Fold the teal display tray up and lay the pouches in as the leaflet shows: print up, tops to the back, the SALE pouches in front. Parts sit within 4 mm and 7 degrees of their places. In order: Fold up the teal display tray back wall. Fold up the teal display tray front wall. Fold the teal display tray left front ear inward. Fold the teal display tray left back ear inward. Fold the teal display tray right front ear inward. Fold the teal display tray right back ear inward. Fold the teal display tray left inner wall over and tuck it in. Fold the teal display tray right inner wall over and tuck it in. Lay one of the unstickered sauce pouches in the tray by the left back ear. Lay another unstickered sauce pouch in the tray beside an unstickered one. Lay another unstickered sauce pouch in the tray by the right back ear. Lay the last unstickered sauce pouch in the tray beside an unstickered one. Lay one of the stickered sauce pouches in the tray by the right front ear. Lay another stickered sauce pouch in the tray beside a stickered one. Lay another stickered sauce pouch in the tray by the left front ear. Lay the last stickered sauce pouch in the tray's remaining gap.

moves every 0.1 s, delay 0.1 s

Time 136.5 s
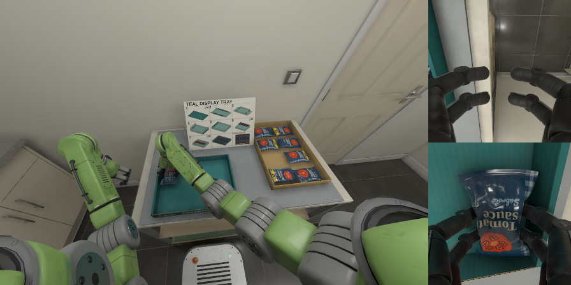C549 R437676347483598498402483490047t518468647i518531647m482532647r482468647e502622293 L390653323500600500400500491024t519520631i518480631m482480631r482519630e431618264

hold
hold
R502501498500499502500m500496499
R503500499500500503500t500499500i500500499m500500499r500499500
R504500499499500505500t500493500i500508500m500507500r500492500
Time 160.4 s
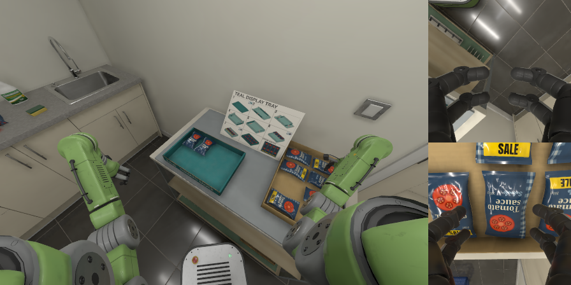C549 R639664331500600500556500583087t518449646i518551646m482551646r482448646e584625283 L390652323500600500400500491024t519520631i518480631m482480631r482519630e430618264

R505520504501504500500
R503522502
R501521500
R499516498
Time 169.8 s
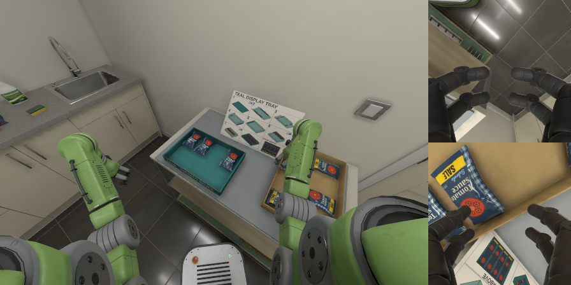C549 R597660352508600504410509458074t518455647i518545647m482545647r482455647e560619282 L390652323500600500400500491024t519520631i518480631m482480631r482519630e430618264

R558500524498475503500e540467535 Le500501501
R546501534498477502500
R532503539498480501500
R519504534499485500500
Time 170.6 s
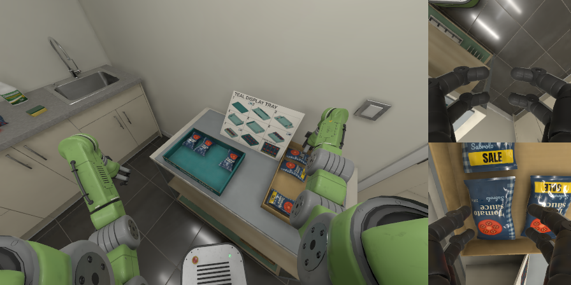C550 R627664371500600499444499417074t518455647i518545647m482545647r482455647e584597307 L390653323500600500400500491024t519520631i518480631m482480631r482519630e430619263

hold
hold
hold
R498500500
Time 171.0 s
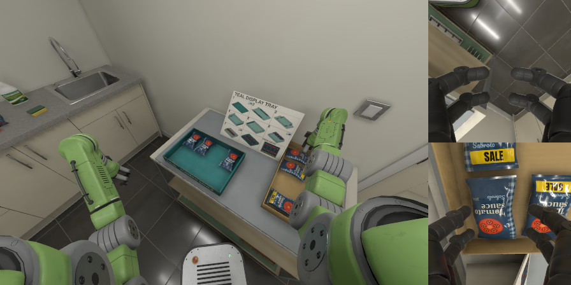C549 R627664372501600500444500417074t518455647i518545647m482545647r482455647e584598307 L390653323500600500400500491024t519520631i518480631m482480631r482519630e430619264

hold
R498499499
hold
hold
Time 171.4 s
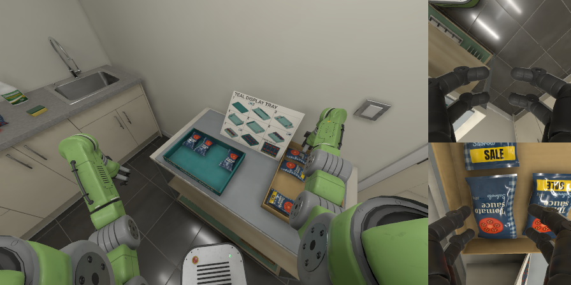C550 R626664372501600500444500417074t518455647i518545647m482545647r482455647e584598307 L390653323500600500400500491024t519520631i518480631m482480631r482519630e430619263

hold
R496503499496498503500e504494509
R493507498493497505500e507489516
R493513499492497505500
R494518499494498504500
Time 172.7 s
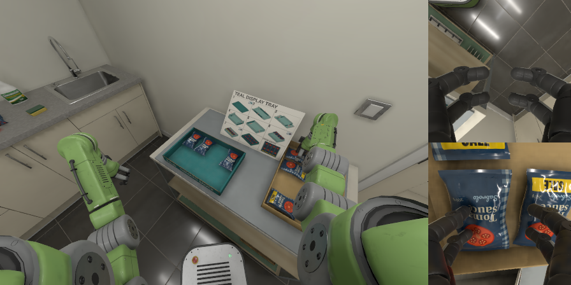C550 R622673369494599490448488416075t518454647i518545647m482545647r482452646e585600310 L390652323500600500400500491024t519520631i518480631m482480631r482519630e430618264

R503481500502500499500t500511500i500485499m500485499r500516500
R508475505505500497500t500512499i500484498m500484498r500517499
R511477507507500495500t500509499
R510483507507500495500t500507499i500493499m500493499r500508499
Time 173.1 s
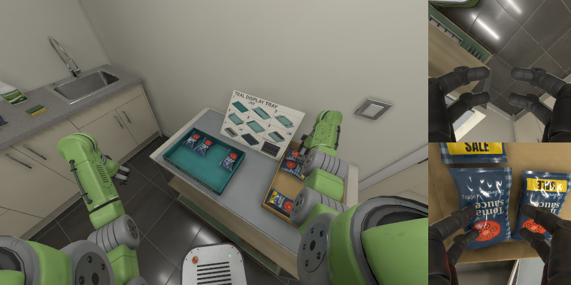C550 R623667369496600493448492415052t518464646i518533646m482533646r482464646e584600308 L390652323500600500400500491024t519520631i518480631m482480631r482519630e430617263

R506491504505500497500t500494501i500511502m500510502r500492501
Rt500487501i500517502m500516502r500483501
Rr500480500
Rr500485499
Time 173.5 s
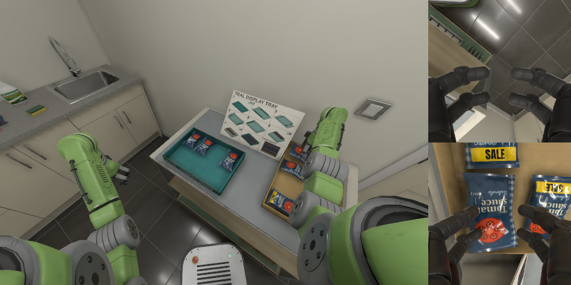C550 R626663371500600500447500415057t518463647i518536647m482536647r482463647e584601307 L390652323500600500400500491024t519520631i518480631m482480631r482519630e430617263

Rr500491499
R499498499
Rr500499499
Rr500501499
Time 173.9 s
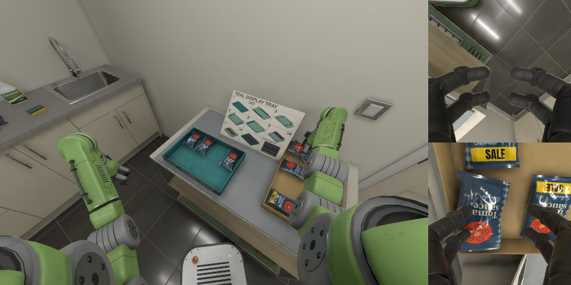C550 R626663371500600500447500415072t518456647i518544647m482544647r482448647e584601307 L390652323500600500400500491024t519520631i518480631m482480631r482519630e430617263

R503498500502500499500r500503500
R507496500504500498500r500504500
R509497500504500498500r500504500
R510499500504500498500r500504500
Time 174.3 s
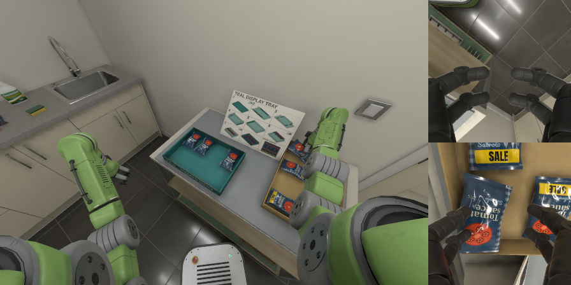C550 R628663372501600502447502415072t518456647i518544647m482544647r482451646e584602306 L390652323500600500400500491024t519520631i518480631m482480631r482519630e430617263

R507500500503500498500r500504500
R502500500502500499500
Rr500503500
hold
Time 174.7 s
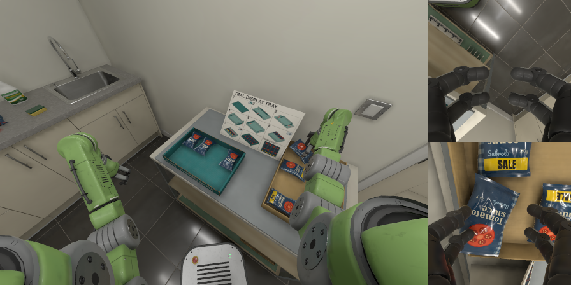C550 R631663373503600506448507415072t518456647i518544647m482544647r482455646e585603305 L390652323500600500400500491024t519520631i518480631m482480631r482519630e430617263

hold
hold
R499498498
R500497497
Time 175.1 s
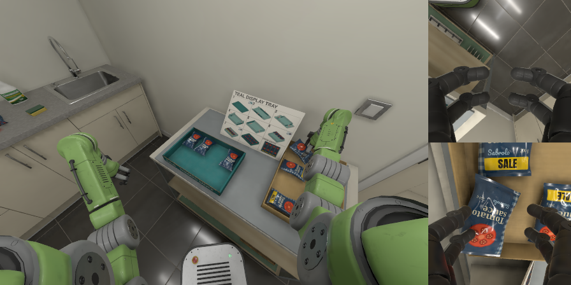C550 R631663373504600506448507415072t518456647i518544647m482544647r482456646e585603305 L390652323500600500400500491024t519520631i518480631m482480631r482519630e430617263

hold
hold
Rr500500501
hold
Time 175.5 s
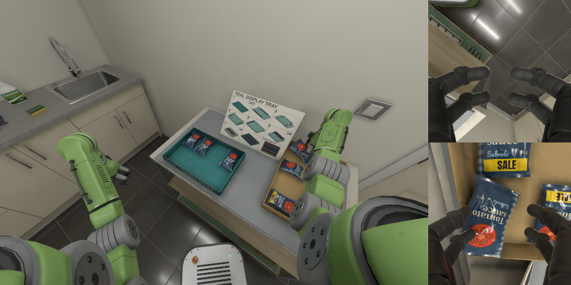C550 R631663372504600506448507415072t518456647i518544647m482544647r482456646e585603305 L390652323500600500400500491024t519520631i518480631m482480631r482519630e430617263

hold
hold
Rr500500499
hold
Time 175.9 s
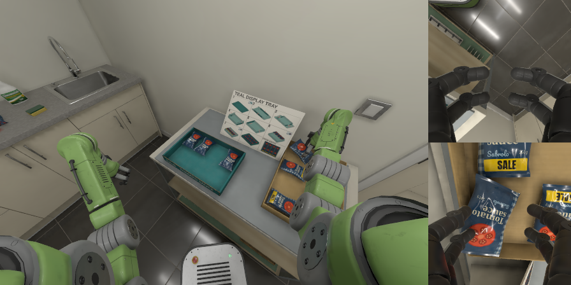C550 R631663372504600506448507415072t518456647i518544647m482544647r482456647e585603305 L390652323500600500400500491024t519520631i518480631m482480631r482519630e430617263

R500497498501501500500
R503496497501502500500
R504498496500502500500
R504500495500502500500
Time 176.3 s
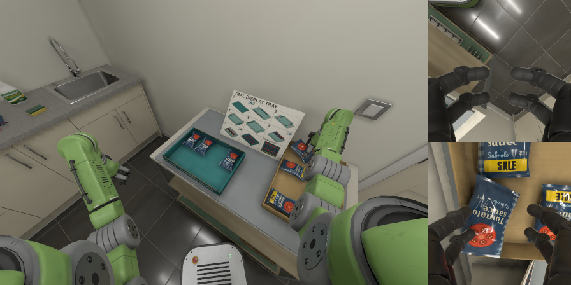C550 R632662372504600506446507416072t518456647i518544647m482544647r482456647e585603305 L390652323500600500400500491024t519520631i518480631m482480631r482519630e430617263

R503500497
R501499498
hold
hold
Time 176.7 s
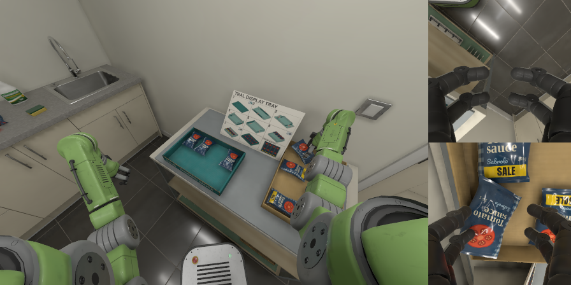C550 R633663371504600506445507417072t518456647i518544647m482544647r482455647e586603305 L390652323500600500400500491024t519520631i518480631m482480631r482519630e430617263

hold
hold
hold
hold
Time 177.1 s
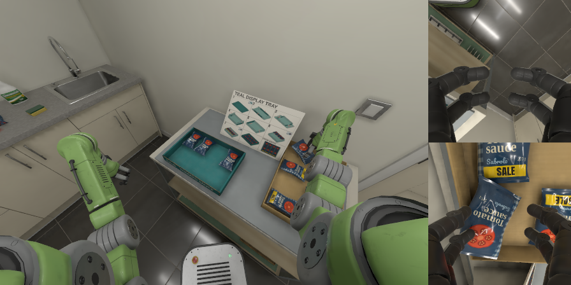C550 R633663371504600506445507417072t518456647i518544647m482544647r482455647e586603304 L390652323500600500400500491024t519520631i518480631m482480631r482519630e430617263

hold
hold
hold
hold
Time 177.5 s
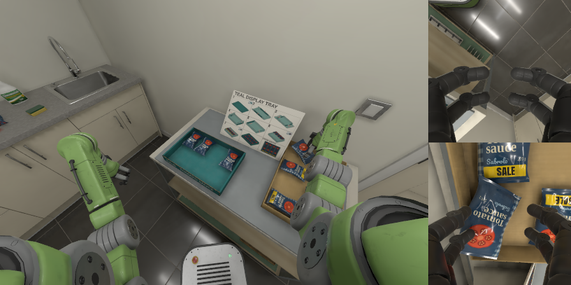C550 R633663371504600506445507417072t518456647i518544647m482544647r482455647e586603304 L390652323500600500400500491024t519520631i518480631m482480631r482519630e430617263

Rr500501500
hold
hold
hold
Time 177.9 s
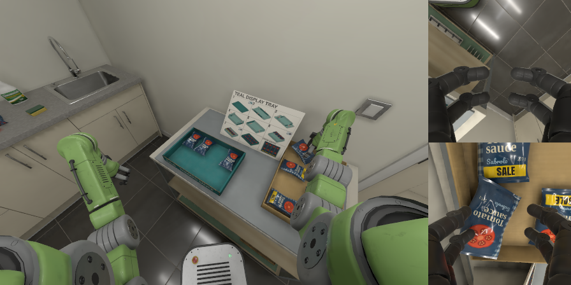C550 R633663371504600506445507417072t518456647i518544647m482544647r482456647e586603304 L390652323500600500400500491024t519520631i518480631m482480631r482519630e430617263

hold
hold
hold
hold
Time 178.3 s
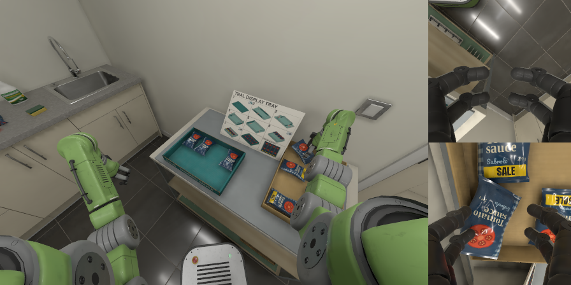C550 R633663371504600506445507417072t518456647i518544647m482544647r482456647e586603304 L390652323500600500400500491024t519520631i518480631m482480631r482519630e430617263

hold
hold
hold
hold
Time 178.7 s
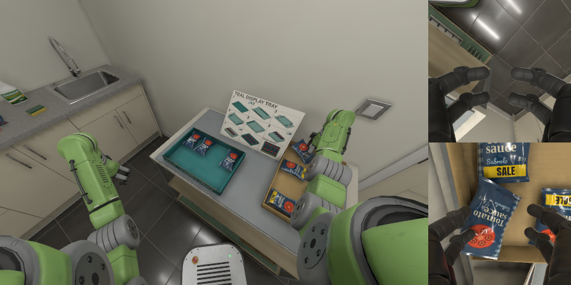C550 R633663371504600506445507417072t518456647i518544647m482544647r482456647e586603304 L390652323500600500400500491024t519520631i518480631m482480631r482519630e430617263

hold
hold
hold
hold
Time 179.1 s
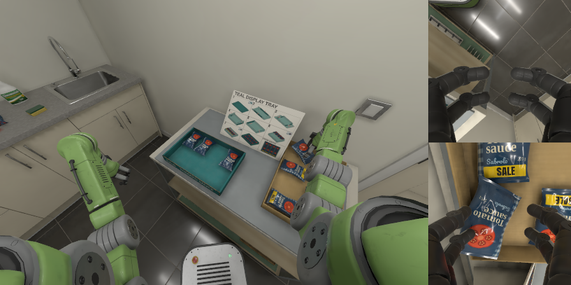C550 R633663371504600506445507417072t518456647i518544647m482544647r482456647e586603304 L390652323500600500400500491024t519520631i518480631m482480631r482519630e430617263

hold
hold
hold
hold
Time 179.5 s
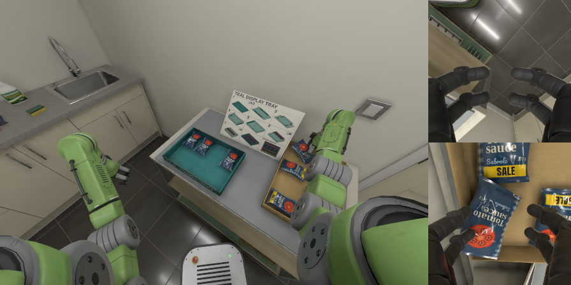C550 R633663371504600506445507417072t518456647i518544647m482544647r482456647e586603304 L390652323500600500400500491024t519520631i518480631m482480631r482519630e430617263

hold
hold
hold
Rr500500499
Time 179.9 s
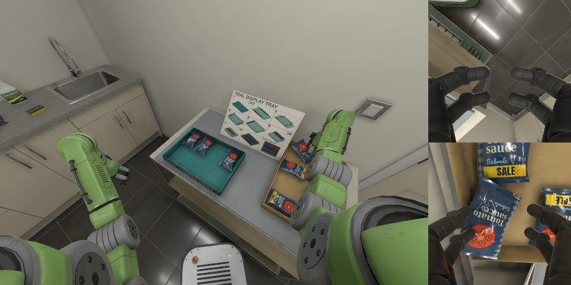C550 R633663371504600506445507417072t518456647i518544647m482544647r482456647e586603304 L390652323500600500400500491024t519520631i518480631m482480631r482519630e430617263

hold
hold
hold
hold
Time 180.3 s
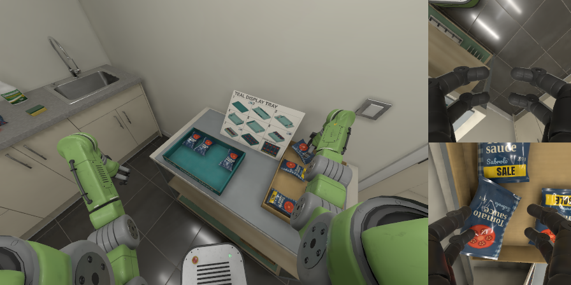C550 R633663371504600506445507417072t518456647i518544647m482544647r482456646e586603304 L390652323500600500400500491024t519520631i518480631m482480631r482519630e430617263

hold
Rr500500501
hold
hold
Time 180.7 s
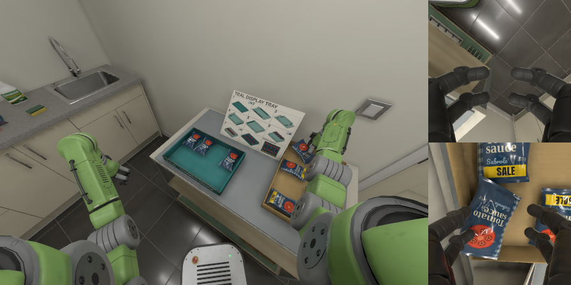C550 R633663371504600506445507417072t518456647i518544647m482544647r482455646e586603304 L390652323500600500400500491024t519520631i518480631m482480631r482519630e430617263

hold
hold
hold
hold
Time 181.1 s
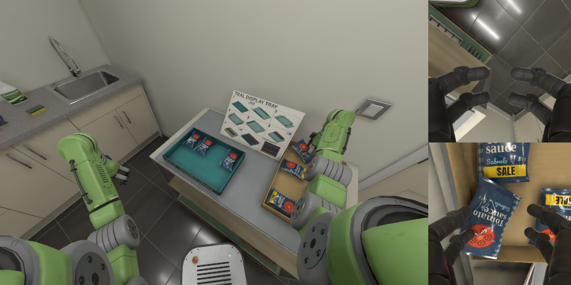C550 R633663371504600506445507417072t518456647i518544647m482544647r482455647e586603304 L390652323500600500400500491024t519520631i518480631m482480631r482519630e430617263

hold
hold
hold
Rr500501499
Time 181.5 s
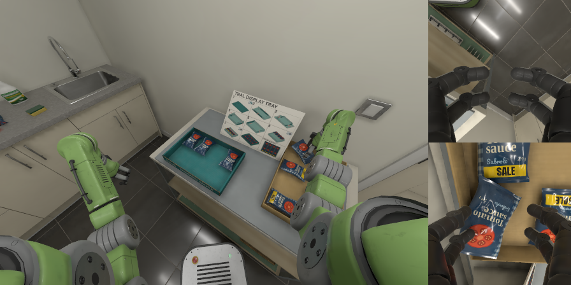C550 R633663371504600506445507417072t518456647i518544647m482544647r482455647e586603304 L390652323500600500400500491024t519520631i518480631m482480631r482519630e430617263

hold
Rr500501499
R499497498501501500500t500495500i500505500m500506500r500495500
R499494498502502500500t500493500i500507500m500508500r500492500
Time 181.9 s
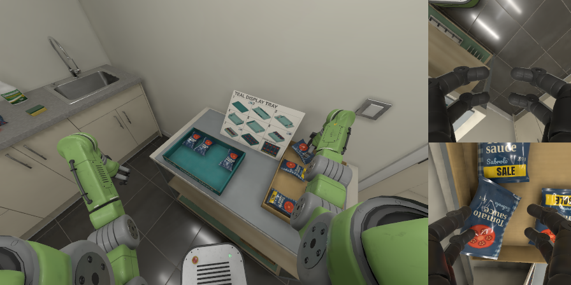C550 R633663371504600506445507417072t518456647i518544647m482544647r482456646e586603304 L390652323500600500400500491024t519520631i518480631m482480631r482519630e430617263

R499492497505506500500r500491500
R498491496511511501500r500492500
R497492495515515502500
R497493494517517502500
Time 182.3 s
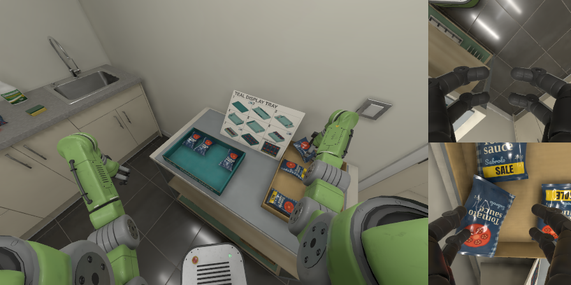C550 R633661371504599514438513423085t518449647i518550647m482551647r482448647e584607300 L390652323500600500400500491024t519520631i518480631m482480631r482519630e430617263

R498494494518518502500r500498499
R497494495518518502500
R497495495516516502500r500499499
R497496496513512501500
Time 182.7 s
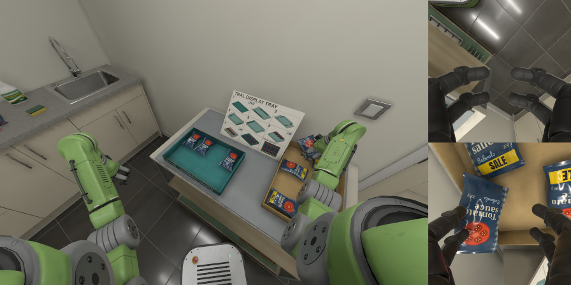C549 R632658370508593537420528447086t518449647i518551647m482551647r482447647e579620289 L390652323500600500400500491024t519520631i518480631m482480631r482519630e430617264

R498497497508507500500
R499498498504503500500r500499500
hold
Rr500499500
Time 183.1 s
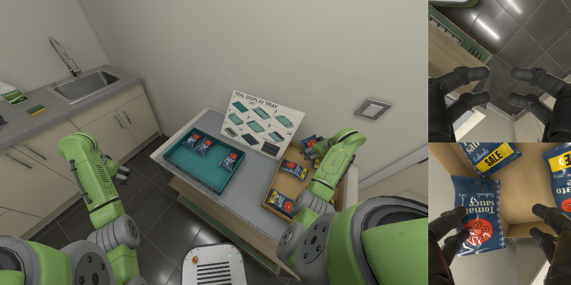C549 R632657369512587547414533461086t518449647i518551647m482552647r482448646e576625284 L390652323500600500400500491024t519520631i518480631m482480631r482519630e430617264

hold
Rr500499500
hold
Rr500499500
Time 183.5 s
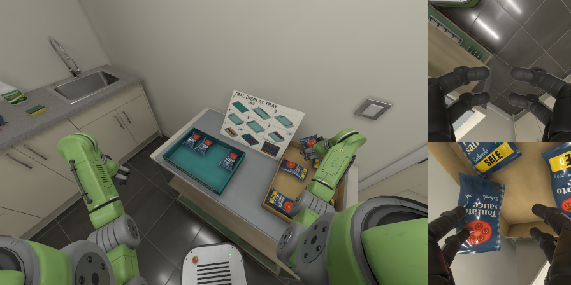C550 R632657369512587547414533461086t518449647i518551647m482552647r482448647e576625284 L390652323500600500400500491024t519520631i518480631m482480631r482519630e430617264

hold
hold
hold
hold
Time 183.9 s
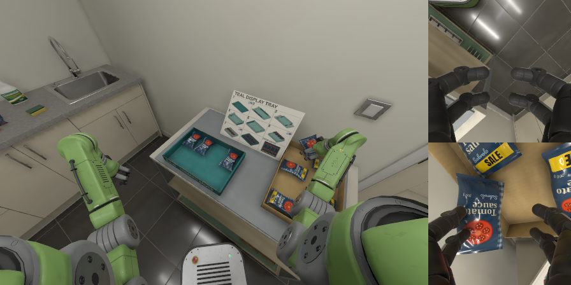C550 R632657369512587547414533461086t518449647i518551647m482552647r482449647e576625284 L390652323500600500400500491024t519520631i518480631m482480631r482519630e430617264

hold
hold
Rr500499499
hold
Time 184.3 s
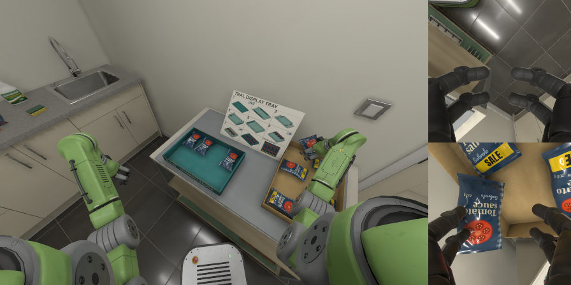C550 R632657369512587547414533461086t518449647i518551647m482552647r482449647e576625284 L390652323500600500400500491024t519520631i518480631m482480631r482519630e430617264

hold
hold
Rr500497500
hold
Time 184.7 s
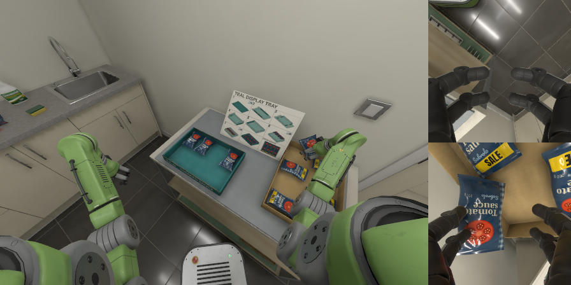C550 R632657369512587547414533461086t518449647i518551647m482552647r482450646e576625284 L390652323500600500400500491024t519520631i518480631m482480631r482519630e430617264

Rr500497500
hold
hold
hold
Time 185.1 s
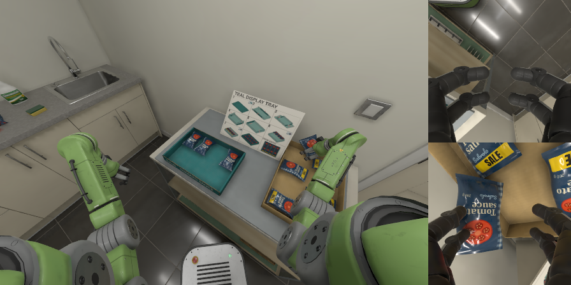C550 R632657369512587547414533461086t518449647i518551647m482552647r482448647e576625284 L390652323500600500400500491024t519520631i518480631m482480631r482519630e430617264

hold
hold
hold
hold
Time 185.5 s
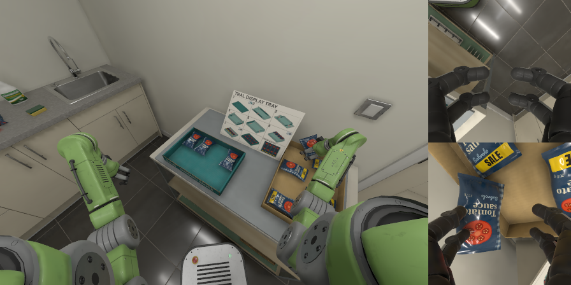C550 R632657369512587547414533461086t518449647i518551647m482552647r482448647e576625284 L390652323500600500400500491024t519520631i518480631m482480631r482519630e430617264

hold
Rr500499500
hold
hold
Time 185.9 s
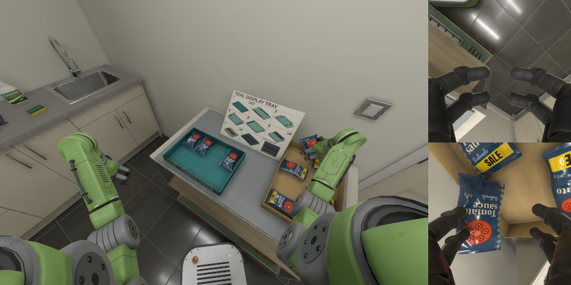C550 R632657369512587547414533461086t518449647i518551647m482552647r482448647e576625284 L390652323500600500400500491024t519520631i518480631m482480631r482519630e430617264

hold
hold
hold
hold
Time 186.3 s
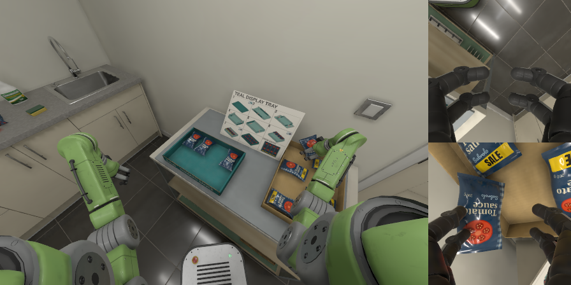C550 R632657369512587547414533461086t518449647i518551647m482552647r482449647e576625284 L390652323500600500400500491024t519520631i518480631m482480631r482519630e430617264

hold
hold
hold
hold
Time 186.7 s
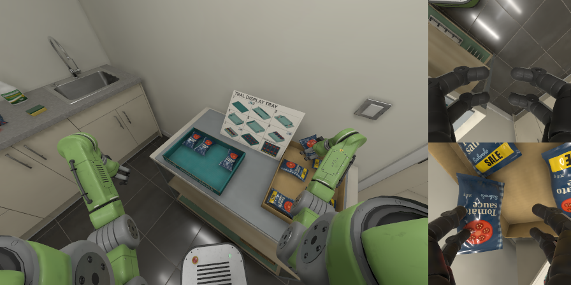C550 R632657369512587547414533461086t518449647i518551647m482552647r482449647e576625284 L390652323500600500400500491024t519520631i518480631m482480631r482519630e430617264

hold
hold
hold
Rr500498499
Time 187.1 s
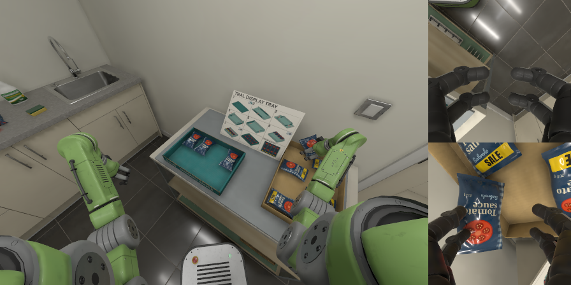C550 R632657369512587547414533461086t518449647i518551647m482552647r482449647e576625284 L390652323500600500400500491024t519520631i518480631m482480631r482519630e430617264

hold
hold
hold
hold
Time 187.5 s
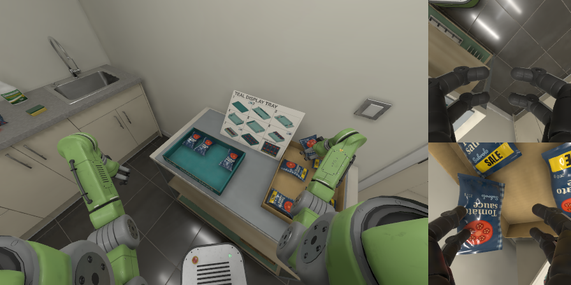C550 R632657369512587547414533461086t518449647i518551647m482552647r482449646e576625284 L390652323500600500400500491024t519520631i518480631m482480631r482519630e430617264

hold
hold
R499495498499500500500
R499491496498500500500r500498500
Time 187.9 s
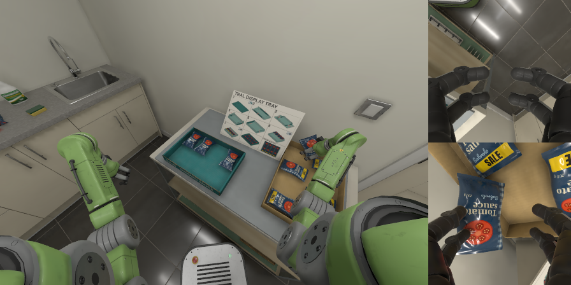C550 R632657369512587547414533461086t518449647i518551647m482552647r482449646e576625284 L390652323500600500400500491024t519520631i518480631m482480631r482519630e430617264

R499485494496500501500
R498482492494501502500
R497479491493501502500r500498500
R497478490491500502500
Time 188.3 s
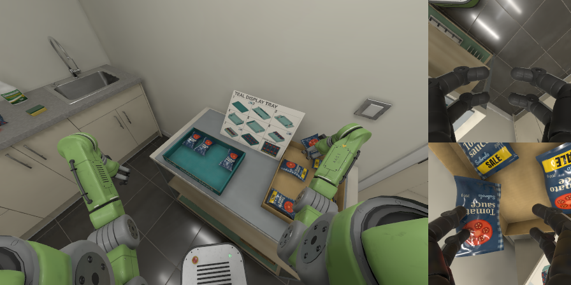C550 R631653367511590542413529460086t518449647i518551647m482552647r482448646e577622286 L390652323500600500400500491024t519520631i518480631m482480631r482519630e430617264

R495479488490500502500
R493479486489501503500r500499500
R489482482487501503500
R485484480486501504500
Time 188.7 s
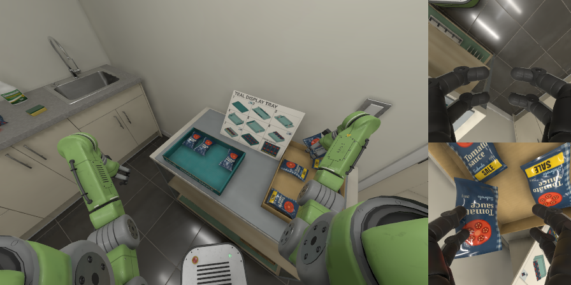C550 R630644362508596528412520457086t518449647i518551647m482552647r482447647e579615289 L390652323500600500400500491024t519520631i518480631m482480631r482519630e430617264

R482488477486501504500
R479489475486501504500
R476492476488503503500r500501500
R473494478491505503500
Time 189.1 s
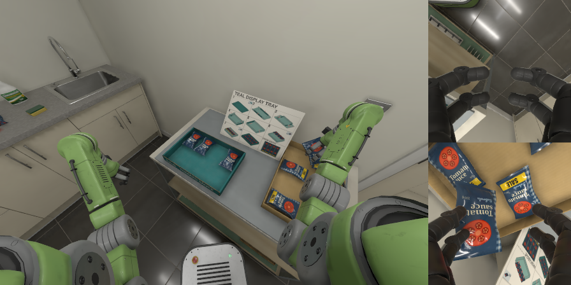C550 R622639352502600509410506456086t518449647i518551647m482552647r482447647e577606290 L390652323500600500400500491024t519520631i518480631m482480631r482519630e430617264

R468496480494509502500
R465498482497511501500e477493482 Le500501501
R464499483499512500500e476497480 Le500502501
R463499485499513500500
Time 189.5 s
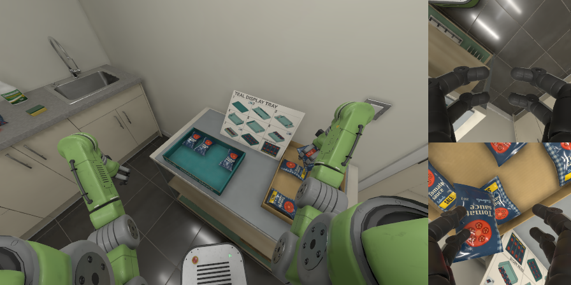C550 R610639344500600501406501467086t518449647i518551647m482552647r482449647e569603283 L390653323500600500400500491024t519520631i518480631m482480631r482519630e430618264

R463501489500513501500
R473501494500509501500
Rr500500499
R498500499499501500500
